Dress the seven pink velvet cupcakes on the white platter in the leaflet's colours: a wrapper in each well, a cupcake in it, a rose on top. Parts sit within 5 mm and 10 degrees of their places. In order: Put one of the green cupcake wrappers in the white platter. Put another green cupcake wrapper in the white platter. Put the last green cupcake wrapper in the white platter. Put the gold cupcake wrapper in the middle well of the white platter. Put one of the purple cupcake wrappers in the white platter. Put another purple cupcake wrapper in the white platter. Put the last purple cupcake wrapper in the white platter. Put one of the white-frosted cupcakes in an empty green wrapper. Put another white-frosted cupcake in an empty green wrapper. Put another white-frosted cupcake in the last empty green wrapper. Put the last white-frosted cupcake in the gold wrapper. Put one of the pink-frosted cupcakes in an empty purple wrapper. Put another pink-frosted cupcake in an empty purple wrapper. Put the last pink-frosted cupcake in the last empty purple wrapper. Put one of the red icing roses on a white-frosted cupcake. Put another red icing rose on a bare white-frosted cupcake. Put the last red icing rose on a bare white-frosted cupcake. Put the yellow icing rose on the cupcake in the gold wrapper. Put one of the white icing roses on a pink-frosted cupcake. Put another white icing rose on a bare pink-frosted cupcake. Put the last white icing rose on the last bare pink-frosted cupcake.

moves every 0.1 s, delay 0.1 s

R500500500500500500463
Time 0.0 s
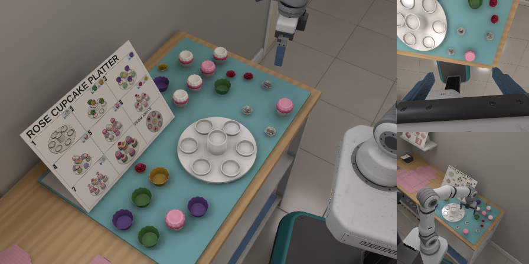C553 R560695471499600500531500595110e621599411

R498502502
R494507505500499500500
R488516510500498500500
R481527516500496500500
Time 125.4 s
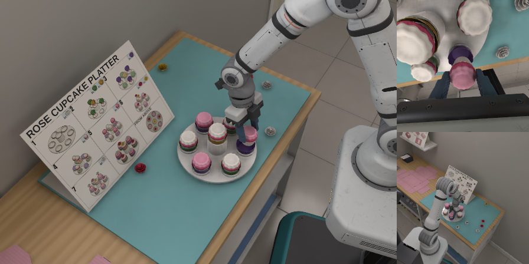C553 R539746436519597483568500574048e578614426

hold
R499507500
R498514500
R498517500
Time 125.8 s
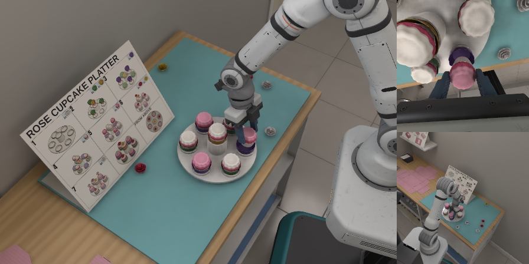C553 R538749436519597483568500574048e577615426

R499516500
R500513500
R500509500
R500505500
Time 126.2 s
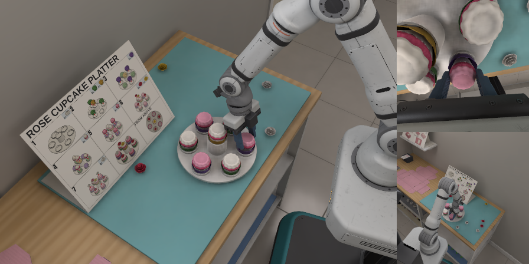C553 R538755436519597483568500574048e572619428

R501502500500500500523
hold
hold
hold
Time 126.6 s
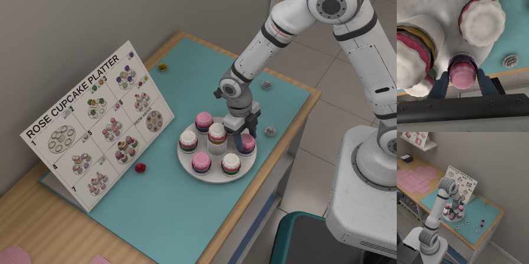C553 R538756436519597483568500574057e571619428

hold
hold
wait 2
R500492500
R499483500
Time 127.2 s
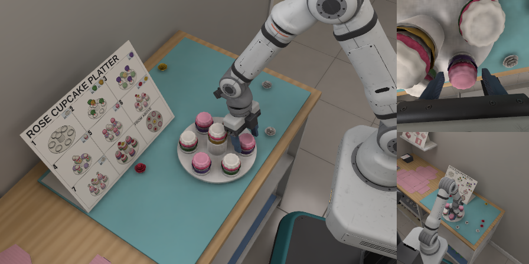C553 R538756436519597483568500574071e571619428

R497470498500499500500
R491461496500498500479
R479460494501498501500
R466466492502497502500
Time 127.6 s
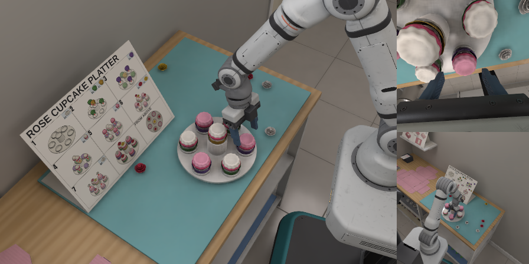C553 R536744435519597483566500575070e578614425

R455477491503496502500
R449487491503496503500
R446496492503496504500
R445503493503495505500
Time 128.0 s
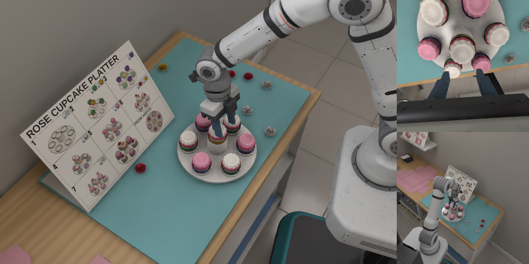C553 R518733431516598488563499578050e576614420

R446509493503495505500
R446512492503495505500
R447515492503495506500
R448518491504496506500
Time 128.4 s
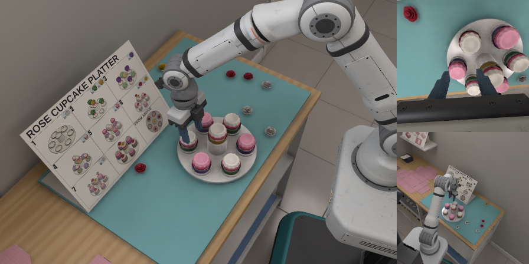C553 R495736427511599493557500582050e563623418

R449520490503496506500
R449522490503496505500
R452523491502497504500
R456523491502499504500
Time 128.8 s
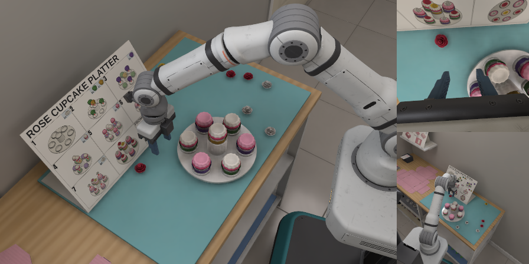C553 R472744423504600498551499586050e549637415

R468519492
R481513495
R492506499
R498502500500500501500
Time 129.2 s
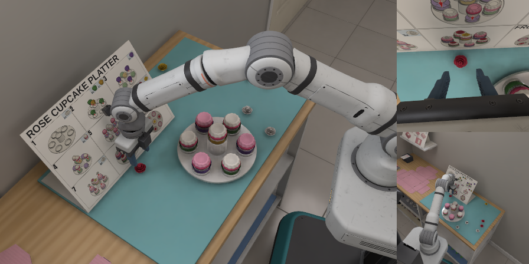C553 R458751420501600500551499586050e540650413

R500500500
hold
R500501500
R500508500
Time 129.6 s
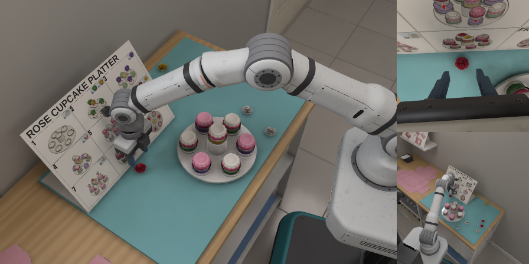C553 R458752419500600500551500586050e540651413

R499517500
R499523499
R499524499
R500520500
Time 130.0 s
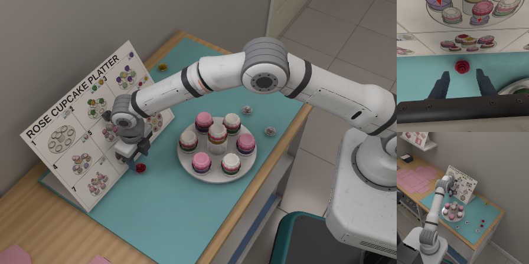C553 R457758419500600500551500586050e538654413

R501516500
R500511500
R500506500
R500502500
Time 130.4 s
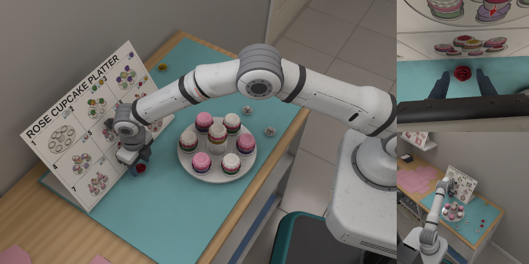C553 R457766419500600500551500586050e536658413

hold
R501500500500500500477
hold
R500499500
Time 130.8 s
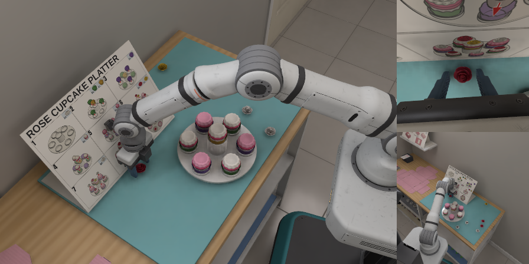C553 R457766419500600500551500586047e536659413

hold
hold
hold
hold
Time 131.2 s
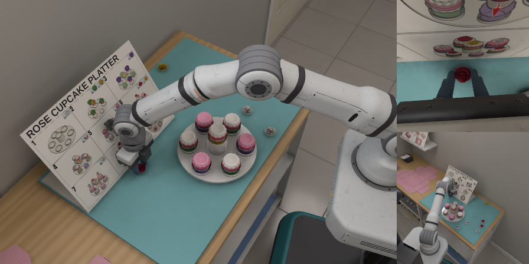C553 R457766419500600500551500586030e536659413

R500500500500500500496
R500500500500500500496
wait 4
R500493500
R502486500
R508479503
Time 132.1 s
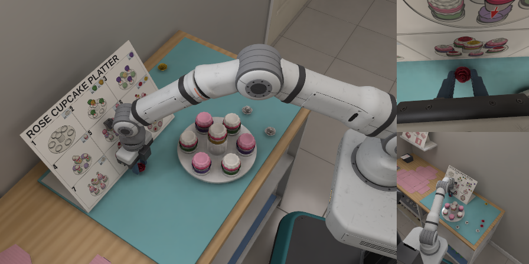C553 R457764419500600500551500586029e536658413

R515475507
R523470512
R529467516
R532466519
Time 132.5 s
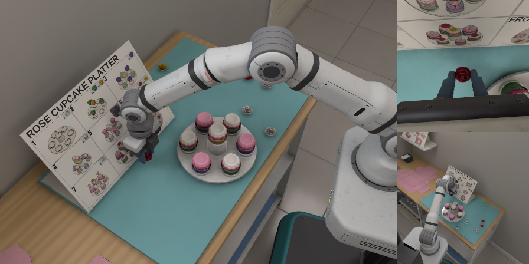C553 R465753423500600500551500586029e542647414

R533468520
R535475521
R539484520
R540495518
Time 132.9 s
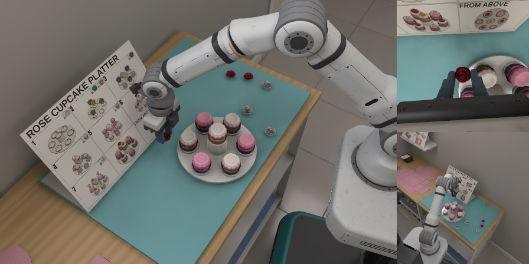C553 R479741432499600500551500586029e554632418

R538503516
R528507511
R516507506
R507505502
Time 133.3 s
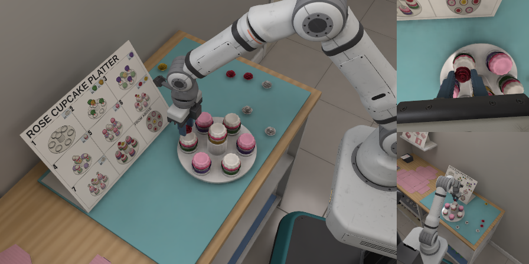C553 R493742438500600500551500586029e562624421

hold
hold
hold
R499505499
R499510499
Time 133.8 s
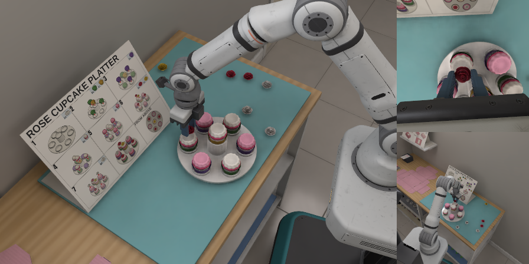C553 R494743438500600500551500586029e562624421

R499512500
R499512500
R500509500
R500507499
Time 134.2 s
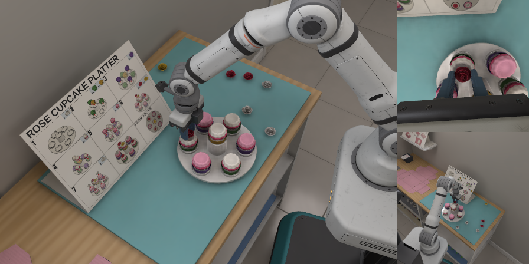C553 R494748438500600500551500586029e560627422

hold
R500501500500500500515
hold
hold
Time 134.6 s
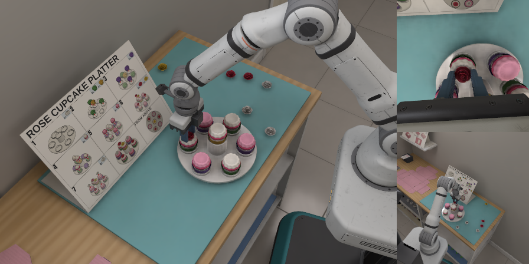C553 R494750438500600500551500586032e559627422

R500500500
hold
hold
R500493500
R501486502
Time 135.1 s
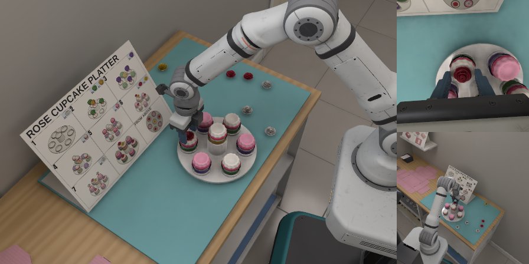C553 R494750438500600500551500586044e559628422

R505484509
R510486519499500500506
R515487532
R521488543
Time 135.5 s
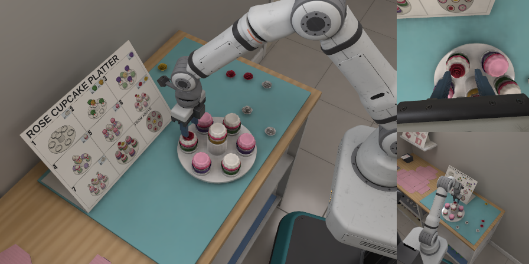C553 R496744442500600500551500586044e563624424

R523489548
R523491549
R522493550
R522494551
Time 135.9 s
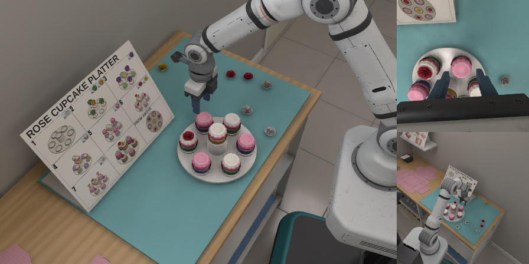C553 R505740462500600499551501586050e569622432

R522496551
R522499550
R521504550
R521509550
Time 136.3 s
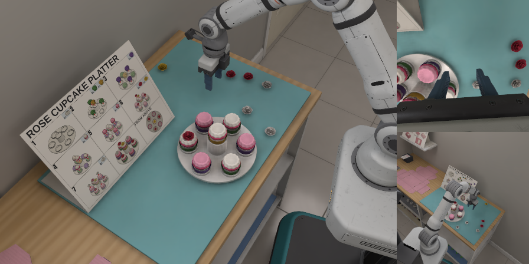C553 R514738484500600499551501586050e574622443

R521515549
R521519547
R521522544
R520522540
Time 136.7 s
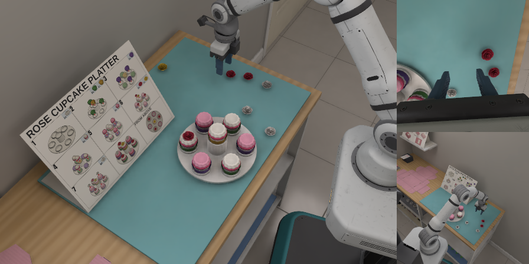C553 R523744506500600499551501586050e576629455

R515518529
R509512517
R504506507
hold
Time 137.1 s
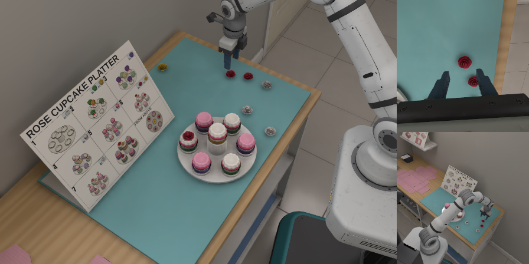C553 R530752519500600500551500586050e577635464

hold
R500499500
hold
hold
R500509500
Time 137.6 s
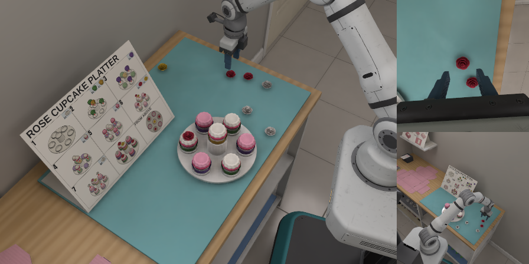C553 R530752520500600500551500586050e577635465

R499518500
R499523501
R499523501
R500521500
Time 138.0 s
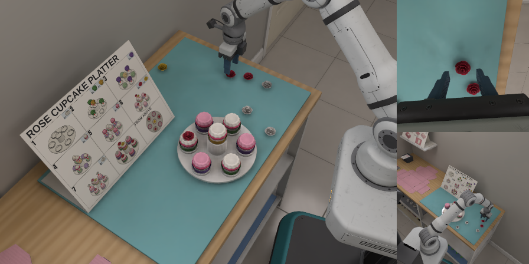C553 R529760520500600500551500586050e575639467

R499516500
R499511500
R500505500
R501502500
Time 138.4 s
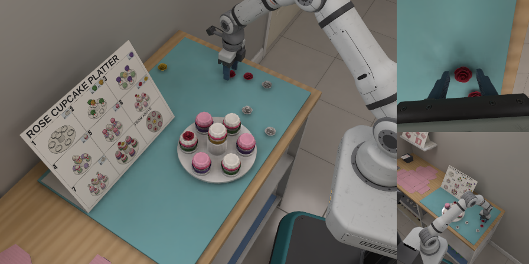C553 R529766520500600500551500586050e573643469

hold
hold
R500500500500500500476
hold
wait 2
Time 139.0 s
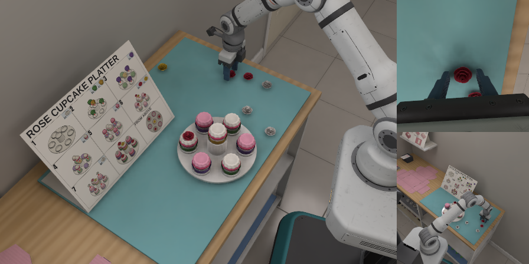C553 R529767520500600500551500586050e573644469

hold
hold
hold
hold
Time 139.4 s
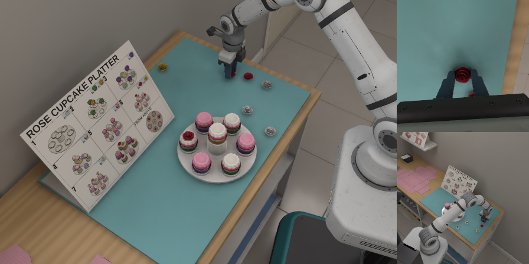C553 R529767520500600500551500586030e573644469

R500493500
R500486498500500500496
R498483488
R497482476
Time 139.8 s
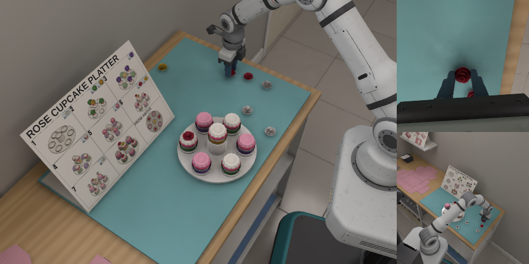C553 R529764520500600500551500586029e574642468

R495481463
R495479455
R495477451
R496476451
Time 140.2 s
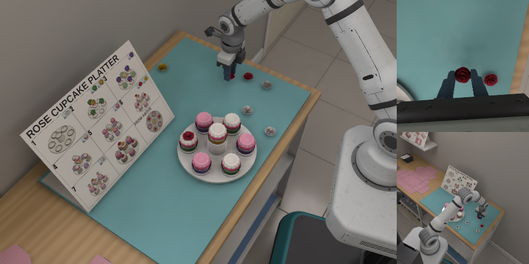C553 R527756505500600501551500586029e574632458

R498475451
R501476451
R502480450
R503487448
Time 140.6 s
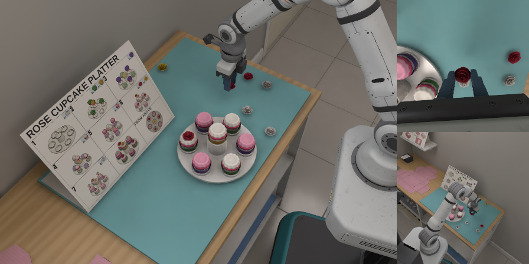C553 R527745484500600501551500586029e578620444

R502494448
R501499452
R501503464
R501505478
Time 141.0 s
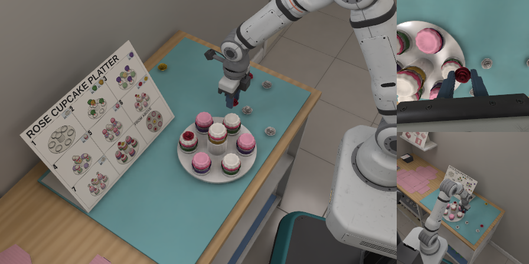C553 R528742462500600501551500586029e581614431

R500504490
hold
hold
hold
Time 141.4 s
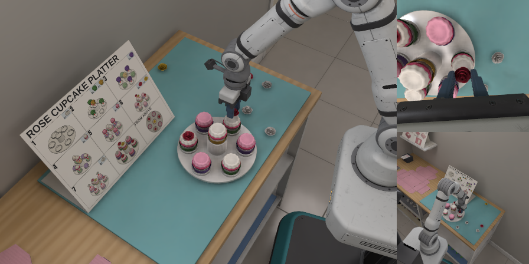C553 R528743456500600500551500586029e581613429

R499505501
R499511500
R499513500
R499512500
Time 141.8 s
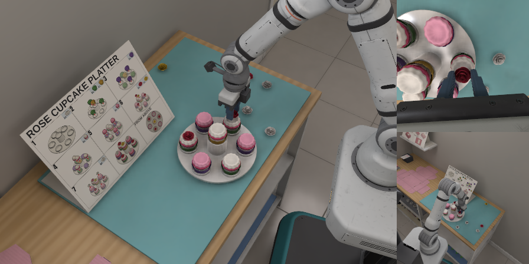C553 R527747456500600500551500586029e579615430

R500509500
R500507500
R500504500
R500502500500499500515
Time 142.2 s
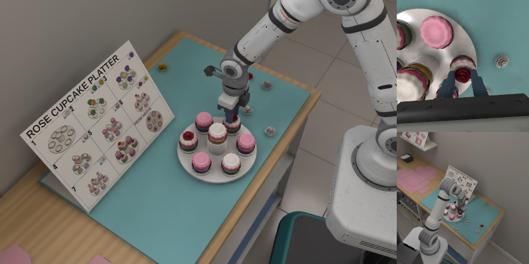C553 R527750456500600500551500586029e576617431

R500500500
R500500500500500500500
hold
hold
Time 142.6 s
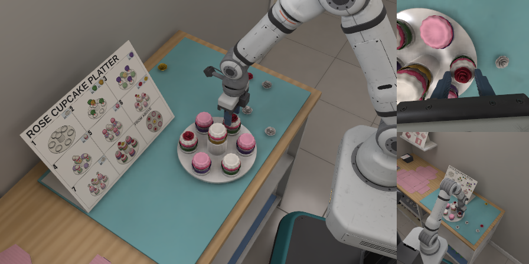C553 R527751456500600500550500586044e576617431

hold
R500493500
R501486501
R504484509
R507485519500500500506
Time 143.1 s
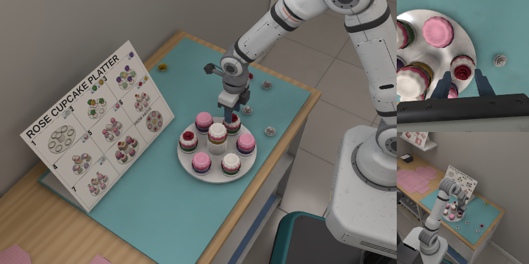C553 R527747456500600500550500586044e578616431

R511487532
R515488543
R517490549
R516493551
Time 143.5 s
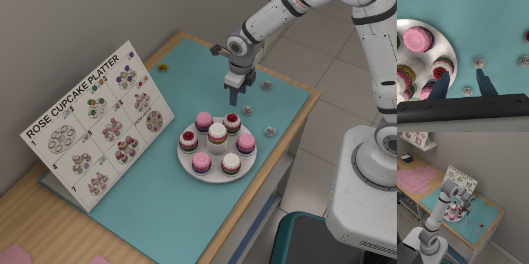C553 R533741472500600500550500586050e583614435

R514499552
R513505552
R513513551
R513519548
